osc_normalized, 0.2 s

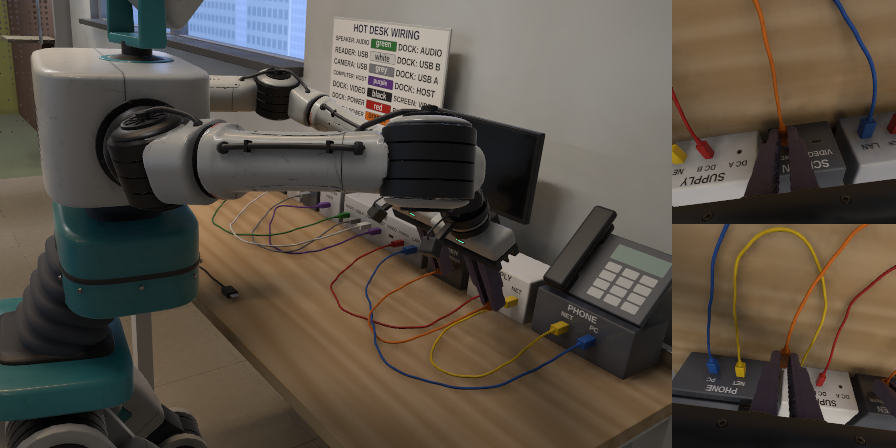R 577 -241 842, 50 8 -86, -15 99 0, 11. L 622 -40 812, 49 8 -87, -15 99 0, 11. Base. Camera -77 -934 1284, 43 84 -34, 90 -44 6

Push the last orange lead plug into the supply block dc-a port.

[0.000, 0.000, 0.000, 0.000, 0.000, 0.000, 1.00, 0.046, 0.002, -0.002, 0.006, -0.018, -0.003, 1.00, 0.000, 0.000, 0.000]
